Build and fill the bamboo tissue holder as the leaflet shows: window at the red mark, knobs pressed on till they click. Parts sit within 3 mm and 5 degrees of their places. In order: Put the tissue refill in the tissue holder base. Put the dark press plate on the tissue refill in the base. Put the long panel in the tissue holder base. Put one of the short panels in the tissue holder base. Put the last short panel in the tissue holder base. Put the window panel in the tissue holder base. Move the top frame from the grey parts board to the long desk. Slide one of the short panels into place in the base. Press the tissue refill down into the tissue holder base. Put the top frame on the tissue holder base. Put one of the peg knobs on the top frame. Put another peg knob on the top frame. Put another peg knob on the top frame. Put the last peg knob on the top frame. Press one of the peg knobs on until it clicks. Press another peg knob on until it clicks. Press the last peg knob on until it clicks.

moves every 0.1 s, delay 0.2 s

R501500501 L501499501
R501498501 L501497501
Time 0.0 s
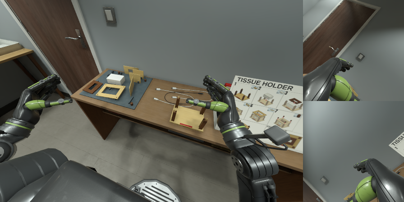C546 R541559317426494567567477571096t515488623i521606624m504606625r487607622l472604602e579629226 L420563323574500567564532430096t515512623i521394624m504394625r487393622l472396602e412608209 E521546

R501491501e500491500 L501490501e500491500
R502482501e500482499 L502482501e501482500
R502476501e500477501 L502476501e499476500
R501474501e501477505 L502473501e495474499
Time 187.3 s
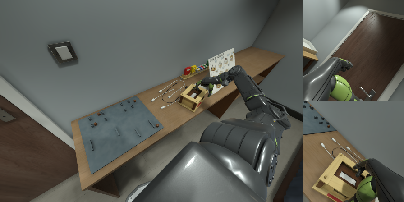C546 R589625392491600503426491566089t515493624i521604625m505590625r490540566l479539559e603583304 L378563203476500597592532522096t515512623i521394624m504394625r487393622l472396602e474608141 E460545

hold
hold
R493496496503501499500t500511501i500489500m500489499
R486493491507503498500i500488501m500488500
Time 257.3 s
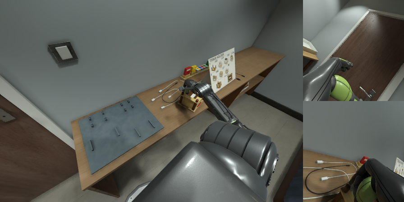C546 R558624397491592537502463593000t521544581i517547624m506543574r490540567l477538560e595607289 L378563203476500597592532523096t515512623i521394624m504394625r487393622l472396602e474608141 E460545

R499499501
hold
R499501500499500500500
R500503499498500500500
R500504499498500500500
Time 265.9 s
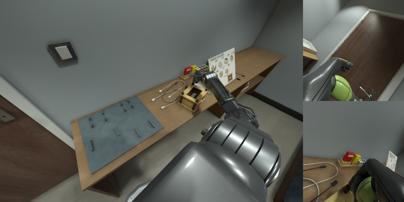C546 R585625427497592538518463591000t521544581i518546624m506543574r490540567l478538560e592595311 L378563203476500597592532522096t515512623i521394624m504394625r487393622l472396602e474608141 E460545

hold
R501497499
R507494493
R515493485
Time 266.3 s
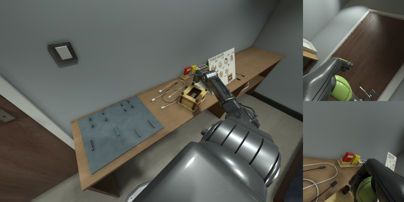C546 R586624427497592538518463591000t521544581i517548625m506543574r490540567l477538560e592595311 L378563203476500597592532522096t515512623i521394624m504394625r487393622l472396602e474608141 E460545

R525496474499500500500
R533498468498500500500
R535499466497500500500
R531501470
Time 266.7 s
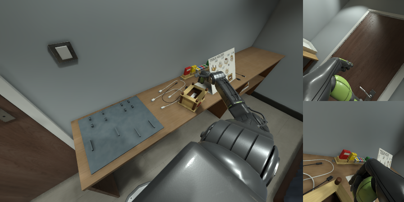C546 R594622418497593537518464591000t521544580i518548625m506543574r490540567l478538560e597595304 L378563203476500597592532522096t515512623i521394624m504394625r487393622l472396602e474608141 E460545

R520505480
R510506490
R502503497
R500501499
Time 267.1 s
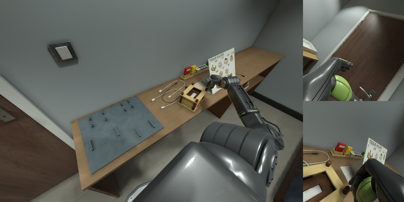C546 R605623408497593536518465592000t521544580i518548625m506543574r490540567l478538560e601596293 L378563203476499597592532523096t515512623i521394624m504394625r487393622l472396602e474608142 E460545

hold
hold
R498500500499500500500
R498502500
R498504500499500499500
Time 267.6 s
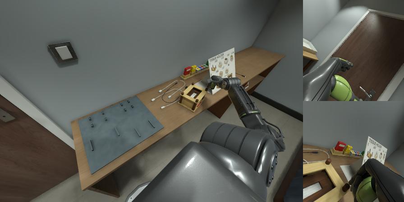C546 R606624407497593535518466592000t521544581i518548625m506543574r490540567l478538560e602597292 L378563203476500597592532522096t515512623i521394624m504394625r487393622l472396602e474608141 E460545

R499505500
R499505500
R498505500
R498505500
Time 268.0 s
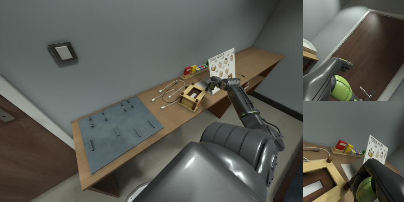C546 R606626407497594534518467593000t521544581i518548625m506543574r490540567l478538560e601597292 L378563203476500597592532522096t515512623i521394624m504394625r487393622l472396602e474608141 E460545

R499508500
R499510500
R499512500
R500514499
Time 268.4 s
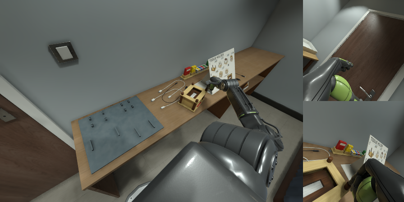C546 R606627408497593535518466592000t521544581i517549625m506543574r490540567l478538560e601598293 L378563203476499597592532523096t515512623i521394624m504394625r487393622l472396602e474608142 E460545

R500516499i500498499
R500518499
R500521499
R500523499i500497499
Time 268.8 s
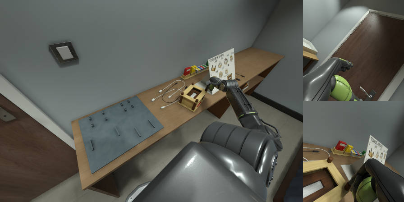C546 R606627408497593537518464592000t521544581i517549625m506543574r490540567l478538560e601598294 L378564203476499597592532523096t515512623i521394624m504394625r487393622l472396602e475608143 E460545

R501525498i500495498
R501527498
R501530498i501494498
R501503503499500500500i500495499
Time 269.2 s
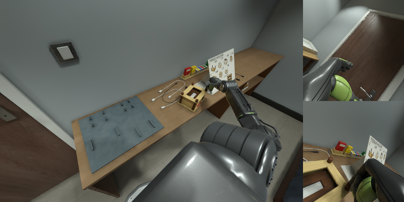C545 R606628409498592538518463591000t521544580i517550625m506543574r490540567l478538560e601599294 L378564203476499597592532523096t515512623i521394624m504394625r487393622l472396602e475608143 E460545

hold
hold
hold
R499504498i500499500
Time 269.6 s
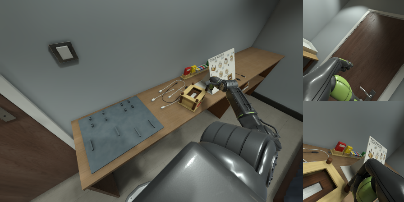C546 R606627409498592538518463591000t521544580i518544623m506543574r490540567l478538560e600598293 L378563203476500597592532522096t515512623i521394624m504394625r487393622l472396602e474608141 E460545

hold
R499503500i500501500
R499496500i499503501
R499490500
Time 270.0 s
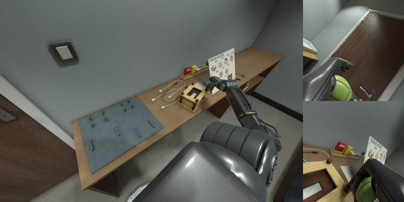C546 R606627409498592538518463591000t521544580i518544623m506543574r490540567l478538560e601598293 L378563203476499597592532523096t515512623i521394624m504394625r487393622l472396602e474608142 E460545

R499490500i499503501
hold
hold
hold
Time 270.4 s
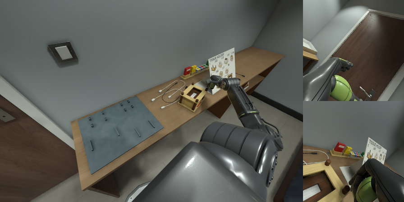C546 R606624408498593537518464591000t521544580i517548624m506543574r490540567l478538560e601597293 L378563203476500597592532522096t515512623i521394624m504394625r487393622l472396602e474608141 E460545

hold
R498501499499500500500
R498502497
R499503496498500501500
R499503498
R499504500
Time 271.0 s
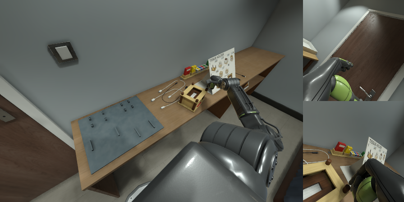C546 R606625407497593536518464592000t521544580i517548624m506543574r490540567l478538560e601598292 L378563203476500597592532522096t515512623i521394624m504394625r487393622l472396602e474608141 E460545

R498505500
R499505500i500498500
R499506499
R499509499
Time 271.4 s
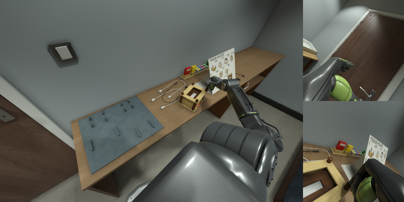C546 R606627407496593536518466592000t521544580i517548625m506543574r490540567l478538560e601598292 L378563203476500597592532523096t515512623i521394624m504394625r487393622l472396602e474608141 E460545

R499511500i500501500
R500513499
R500515499
R500517499i500502501
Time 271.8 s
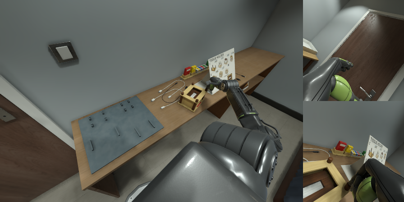C546 R606627408496593537518464592000t521544580i517547624m506543574r490540567l478538560e601598293 L378563203476499597592532523096t515512623i521394624m504394625r487393622l472396602e474608142 E460545

R500519499
R500521498
R500524499i500501500
R500526499
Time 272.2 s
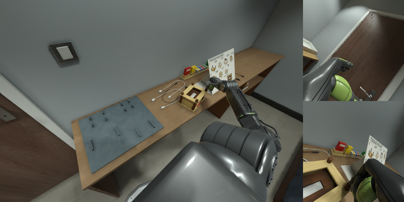C546 R606627409497592538518463591000t521544580i517548625m506543574r490540567l478538560e601599294 L378564203476499597592532523096t515512623i521394624m504394625r487393622l472396602e475608143 E460545

R500528499
R501530499i499502501
R501533498
R501503503499500500500
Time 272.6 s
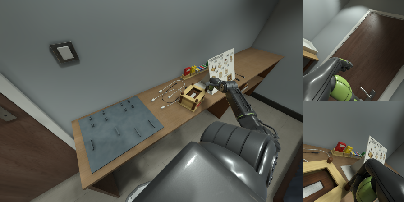C545 R606628409497592539518462591000t521544580i517547624m506543574r490540567l478538560e600599294 L378564204476499597592532523096t515512623i521394624m504394625r487393622l472396602e475608143 E460545

hold
R500504505i500501500
Ri500500499
hold
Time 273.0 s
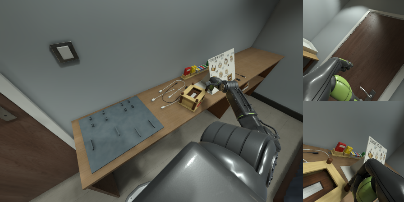C546 R606627409497592539517462591000t521544581i517549625m506543574r490540567l478538560e600599293 L378563204476500597592532522096t515512623i521394624m504394625r487393622l472396602e474608142 E460545

hold
R500493498
R500487499
R499488500
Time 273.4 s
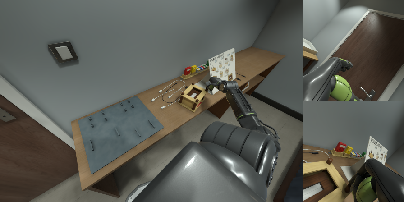C546 R606627409497592539518462591000t521544581i517549625m506543574r490540567l478538560e600599292 L378563203476500597592532522096t515512623i521394624m504394625r487393622l472396602e474608142 E460545

Ri500501500
hold
Ri500501500
Ri500502501
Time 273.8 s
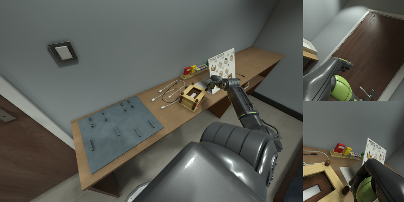C546 R606624408497592539518462591000t521544580i518546624m506543574r490540567l478538560e601598292 L378563203476500597592532523096t515512623i521394624m504394625r487393622l472396602e474608141 E460545

Rt500500508i499511503m500500504
Rt498492528i499528505m499505522l500501500
Rt496468542i502546503m499528543l501501500
Rt495451534i503548499m500552544
Rt496453515i503534496m501552527l501500500
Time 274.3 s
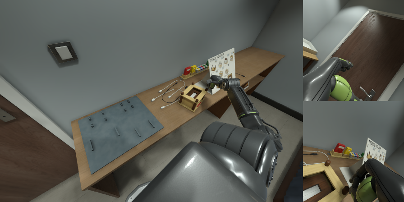C546 R606624408497592539518462591000t520541599i517561628m505544589r490540567l478539559e601598292 L378563203476500597592532522096t515512623i521394624m504394625r487393622l472396602e474608141 E460545

Rt498473501i504518496m501533509
Rt499488498i504507498m501518500
hold
Rt500501500i501499500m500502499
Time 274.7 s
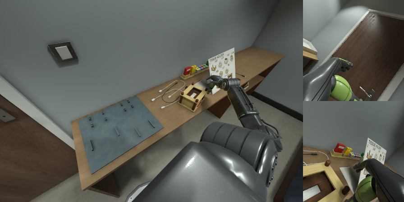C546 R606624408497592539518462591096t515491624i521604625m506600626r490540567l478539559e601598292 L378563203476500597592532522096t515512623i521394624m504394625r487393622l472396602e474608141 E460545

R499494500t500512501i500489501m500489499
R499485500t500515501i500486501
R498477501499499496500t500513500i500487500m500488500
R495473504498497491500t500512500i500489500m500487500
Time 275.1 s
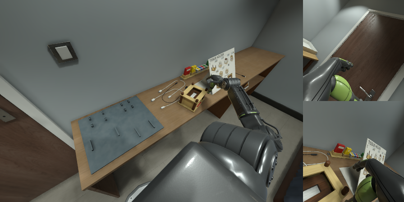C546 R606623408497592539518462591087t515496624i523598626m506598625r490540567l478539560e601598292 L378563203476500597592532522096t515512623i521394624m504394625r487393622l472396602e474608141 E460545

R493477507497494487500t500514500i500489500m500488500
R491485508496493484500t500515500i500488500m500488500
R491492508496493483500t500512500i500489500m500488500
R490494509496493483500t500499500i501500500m500499500
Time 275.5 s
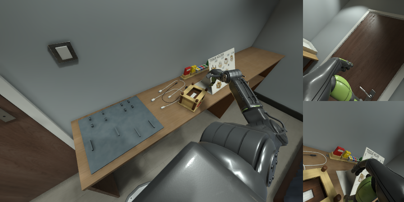C546 R605613410508593536507464593055t515513624i523583626m506583625r490540567l478539560e603593295 L378563203476500597592532523096t515512623i521394624m504394625r487393622l472396602e474608142 E460545

R490496509496493482500t500504500i500497500m500498500r500500499l501500499
R490496508496492482500t500502500i500495500m500495500l501500500
R490497508496492483500i500495500m500495500
R490497508496493483500t500502500i500497500m500496500e501479513
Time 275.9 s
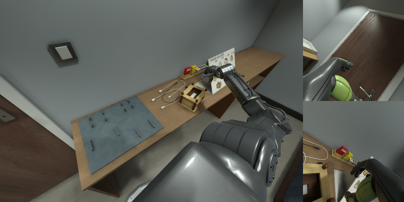C546 R602611413529590532488470595043t515519624i524576626m506577625r490540566l479539559e604586301 L378563203476500597592532522096t515512623i521394624m504394625r487393622l472396602e474608141 E460545

R490497508496493483500t501507499i500497499m500498499e500479513
R490497508496493483500t500501500i500499500m500499500
R490498508496493483500
R490497508496493483500
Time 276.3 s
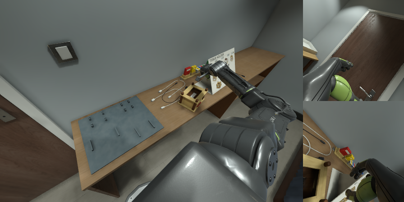C546 R599610417547583531471481594031t515525624i524571625m506572625r490540566l479539559e604577306 L378563203476500597592532522096t515512623i521394624m504394625r487393622l472396602e474608142 E460545

R490497508496493483500
R490498508496492483500
R491498508496492483500
R491497508496493483500
